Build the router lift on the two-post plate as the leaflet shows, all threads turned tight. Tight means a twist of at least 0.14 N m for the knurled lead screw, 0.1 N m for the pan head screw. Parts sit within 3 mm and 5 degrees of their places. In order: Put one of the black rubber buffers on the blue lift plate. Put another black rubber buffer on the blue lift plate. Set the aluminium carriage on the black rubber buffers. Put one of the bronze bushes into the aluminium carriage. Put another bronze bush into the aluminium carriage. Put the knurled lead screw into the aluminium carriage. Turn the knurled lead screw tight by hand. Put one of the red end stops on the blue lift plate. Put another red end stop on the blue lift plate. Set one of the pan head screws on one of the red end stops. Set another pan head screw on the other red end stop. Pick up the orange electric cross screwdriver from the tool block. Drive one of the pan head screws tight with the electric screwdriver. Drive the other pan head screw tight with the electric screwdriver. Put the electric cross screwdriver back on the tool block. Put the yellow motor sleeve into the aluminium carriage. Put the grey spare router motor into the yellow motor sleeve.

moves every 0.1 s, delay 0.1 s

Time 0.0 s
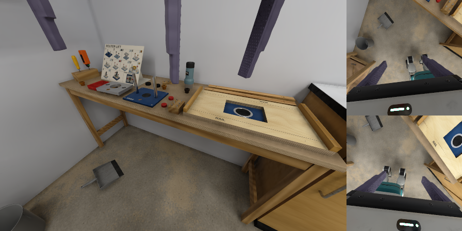C536 R519521301500600500598500522128e582476267 L433510304500600500598500522128e422474237 E487536

hold
R500498500 L500498500
R500494500e500494500 L500494500e500494500
R500488500e500487500 L500488500e500487499
R500482500e500482500 L500482500e500481499
R500478500e500480500 L500478500e500480501
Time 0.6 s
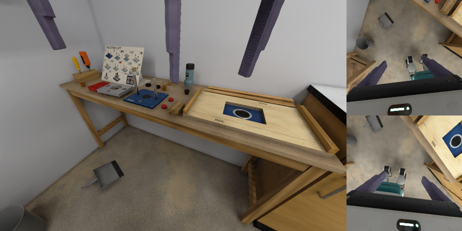C536 R519521301500600500598500522128e582477267 L433510304500600500598500522128e422475237 E487536

R500474500e498479500 L500474500e502480503
R500476500e498479500 L500476500e502480502
R500479500e500480500 L500479500e500480500
R500481500e500480500 L500481500e499480500
R500482500e501480500 L500482500e499480499
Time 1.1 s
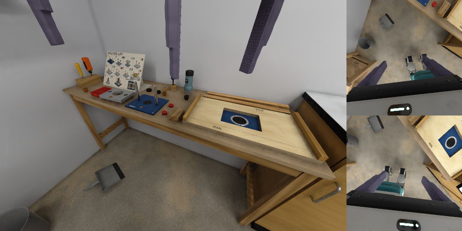C536 R519519301500600500598500522128e581477267 L433508304500600500598500522128e423475237 E487536

R500481500e500480500 L500481500e500480499
R500479500e500480500 L500479500e500480500
R500479500e500480500 L500479500e500480500
R500480500e500480500 L500480500e500480500
R500481500e500480500 L500481500e500480500
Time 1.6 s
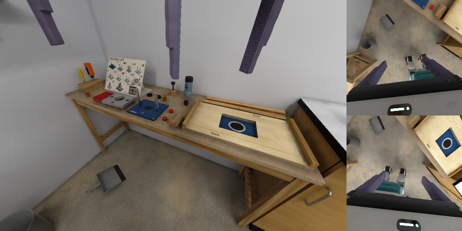C536 R519519301500600500598500522128e581476267 L433508304500600500598500522128e423474237 E487536

R500482500e500480500 L500481500e500480499
R500481500e500480500 L500481500e500480499
R500480500e500480500 L500481500e500480500
R500480500e500480500 L500480500e500480500
R500482500e501480500 L500482500e499480499
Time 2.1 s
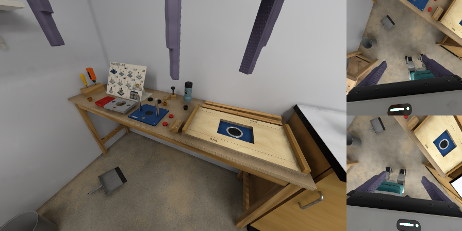C536 R519519301500600500598500522128e581476267 L433508304500600500598500522128e423474237 E487536

R500487500e502481500 L500487500e497480497
R500493500e502488500 L500493500e497487498
hold
hold
hold
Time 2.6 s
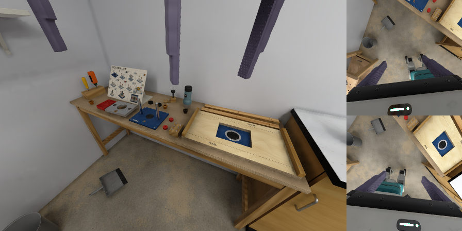C536 R519521301500600500598500522128e582476267 L434510304500600500598500522128e422474236 E487536

hold
hold
L500500501
L501501503501499499500
L503503505502498498500
L505505508503498496500
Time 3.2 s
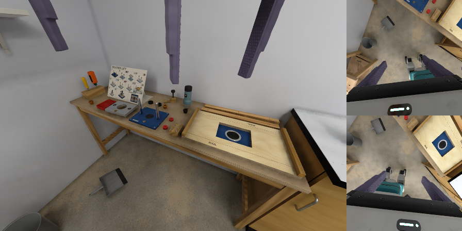C536 R519521301500600500598500522128e582476267 L434511304501600501597499523128e422474237 E487536

L508506511504497495500
L510507513504496494500
L512507515505495493500
L514507518505493491500
L516508520506492489500
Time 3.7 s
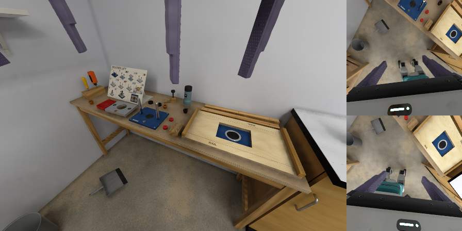C536 R519521301500600500598500522128e582476267 L439514311512599509594486530128e419475237 E487536

L518508521506491487500
L521506522506490485500
L523504523506488484500
L525502524506487482500
L526499524505486479500
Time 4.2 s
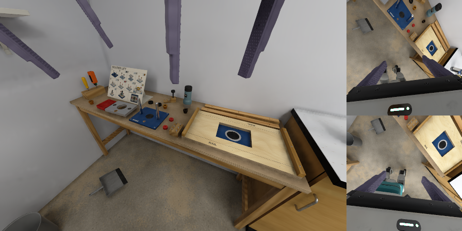C536 R519521301500600500598500522128e582476267 L450518323534591524579458544128e413478237 E487536

L525495524504485477500
L525492524503483475500
L524488524501482473500
L521484524500481471500
L517481523499480470500
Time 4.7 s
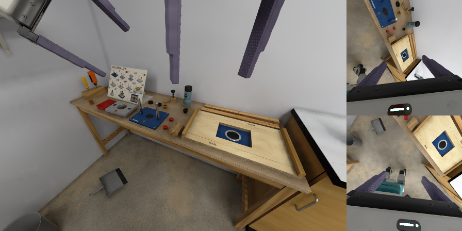C536 R519521301500600500598500522128e582476267 L465512338563563546528427562128e403483236 E487536

L512479522497480468500e480514498
L506476522495480465500e479516498
L499475521494479463500e480515497
L492475520493479462500e481515495
L485476518492479462500e482516495
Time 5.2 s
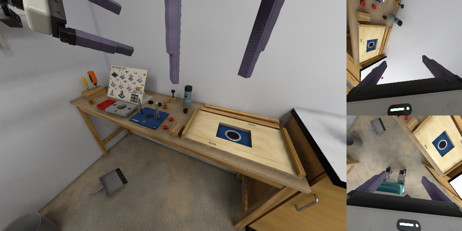C536 R519521301500600500598500522128e582476267 L467500350569524568455440566128e393491234 E487536

L479478516491480461500
L475479512491481460500
L472480508492481461500
L470483503493481463500
L469486498494482465500
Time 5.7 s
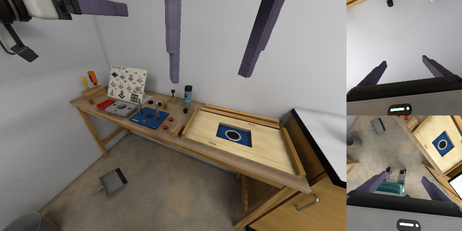C536 R519521301500600500598500522128e582476267 L453489355545493589411503545128e385498231 E487536

L467491494494483466500e491508492
L465498491494483467500
L463504486494482469500
L462512482493481470500
L461517478494481472500
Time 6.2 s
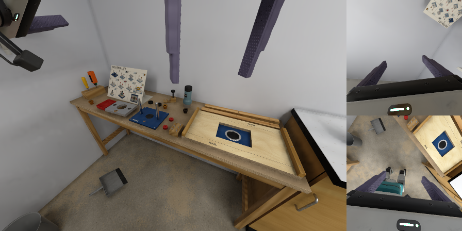C536 R519521301500600500598500522128e582476267 L434490349506489599422561511128e380502226 E487536

L461523474494481474500
L462526470494481475500e494508494
L463529466494480476500e494509495
L461535464494478476500
L458544464493476472500
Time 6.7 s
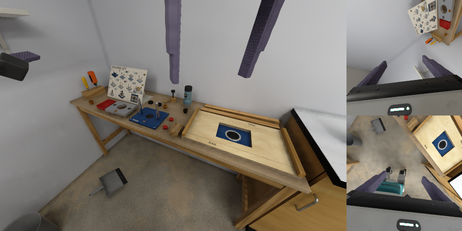C536 R519521301500600500598500522128e582476267 L416503334471504596456588483128e377506223 E487536

L458554468491475465500
L464559477490475460500
L473557485491476459500e499503505
L483553489492477460500e500502505
L491548490493477462500e500502505
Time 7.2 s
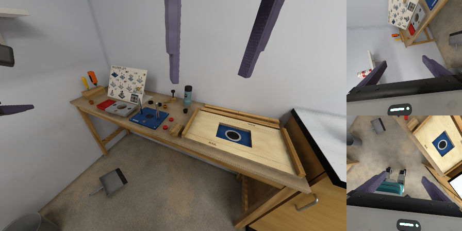C536 R519521301500600500598500522128e582476267 L397532320450548573534588466128e374511222 E487536

L496543489494476465500e500503507
L500538488494476468500e500504507
L504533488493477471500e500504506
L506527488493478474500e500503505
L508522489494479477500e499503504
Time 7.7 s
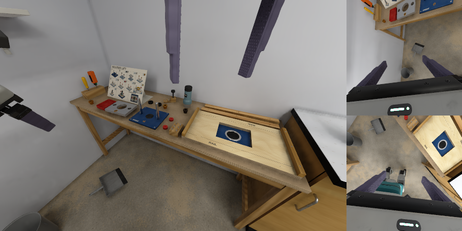C536 R519521301500600500598500522128e582476267 L397553314466583545589544486128e374513225 E487536

L509519489494481480500e499504504
L508515490494483483500e500502503
L508512492495484485500
L508509493496486487500
L507507494496489489500
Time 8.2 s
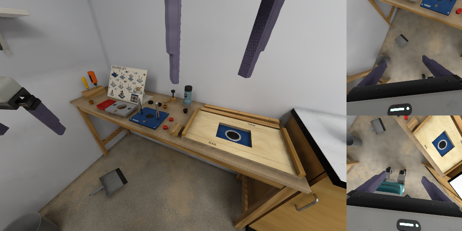C536 R519521301500600500598500522128e582476267 L401562308484595527598511516128e374514227 E487536

L506505495496491492500
L505504497497493494500
L504502498498495496500
hold
L500500500500500499500
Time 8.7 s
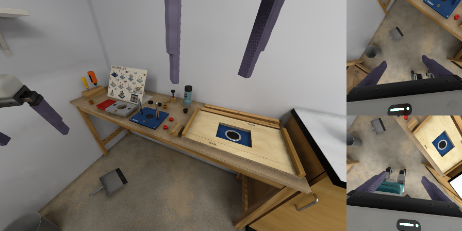C536 R519521301500600500598500522128e582476267 L404565306493598520595500530128e374515228 E487536

hold
L500500500500500500500
hold
hold
R498501499499501501500
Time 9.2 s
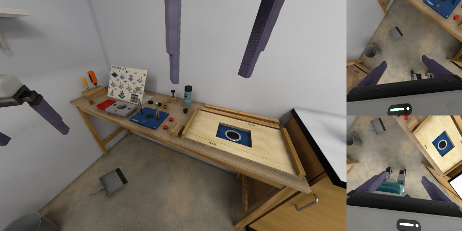C536 R519521301500600500598500522128e582476267 L404565306494598520595500530128e374515228 E487536

R494502497498502503500
R490503495497504505500
R484504493495506508500
R479505490493508511500
R474504488491511513500e506504503
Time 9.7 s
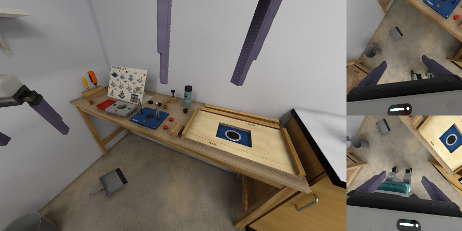C536 R512523298488599493598513512128e584478269 L404565306494598520595500530128e374515228 E487536

R470501486488513514500e506504503
R466498483485516516500e508506505
R463494482481519517500e511507506
R461488481477521518500e511508507
R460480482473524518500
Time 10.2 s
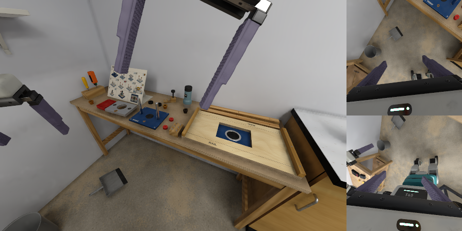C536 R495521290458587475590537477128e587480271 L404564306494598520595500530128e374516228 E487536

R460473485467526518500
R462465491462528517500
R465459500457530516500
R470455510451530515500
R476455522446530513500
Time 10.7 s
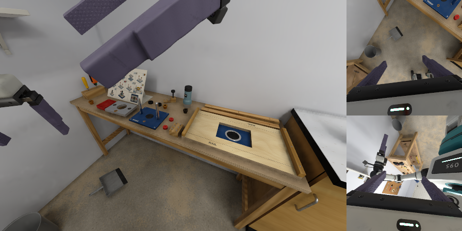C536 R474504285419544462550520416128e594486275 L404565306494598520595500530128e374515228 E487536

R483458535441530511500
R492465548436529511500
R501477559433528510500
R509493567430526509500
R515511571428526509500
